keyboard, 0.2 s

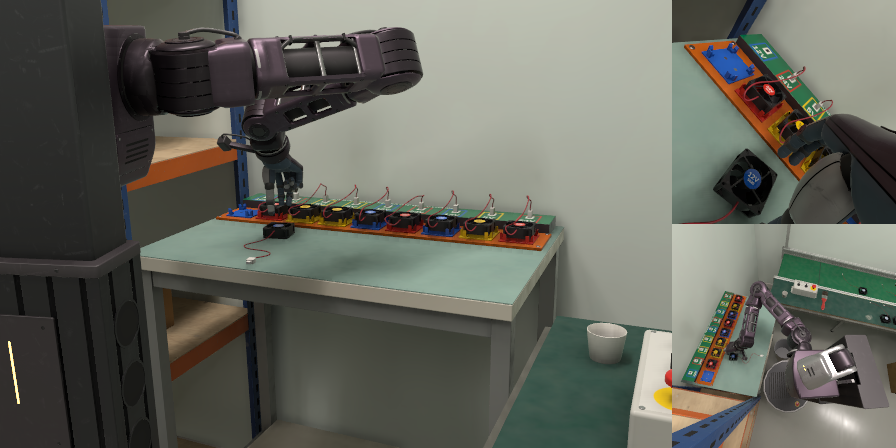R -120 311 1356, 0 100 -1, 26 1 97, 65, tips 13 -1 105, 20 77 106, 5 78 105, -8 33 55, -18 33 50. Base. Camera 379, -1 25 97, 100 3 0

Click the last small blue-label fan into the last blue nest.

> d1 f17 w8 x5 thumb 0 4 0 index 1 1 0
